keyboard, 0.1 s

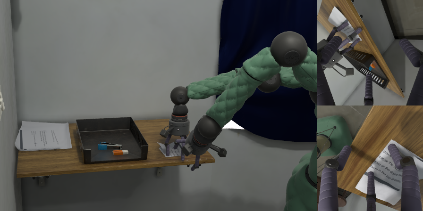R 111 728 1643, 3 100 -6, -99 4 16, 72. L 141 657 1489, -18 71 68, 18 70 -69, 102. Camera 1591, 1 30 95, 100 -4 0

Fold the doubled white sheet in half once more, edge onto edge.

R> f2 w1 x1
